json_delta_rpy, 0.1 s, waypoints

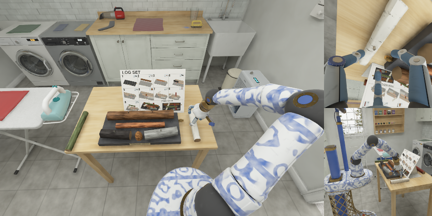R 520 -68 94, 25 14 -96, 0 99 14, 70, tips 0 -43 147, 37 21 147, -37 22 147. Base. Head -2 49. Camera 18 148 770, 66 -3 -75, -4 -100 0

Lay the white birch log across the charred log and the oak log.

{"arm": {"position": {"x": 0.0, "y": 0.0, "z": -30.0}, "rotation": {"roll": 0.3, "pitch": 0.3, "yaw": -0.5}, "thumb": {"thumb_x": 0.0, "thumb_y": 0.3, "thumb_z": -0.1}, "index": {"index_x": 0.3, "index_y": 0.1, "index_z": 0.0}, "middle": {"middle_x": -0.3, "middle_y": 0.3, "middle_z": 0.0}}, "base": {"forward": -0.2, "left": 0.3, "turn_left": 0.0}, "head": {"pan": -0.2, "tilt": 0.0}}
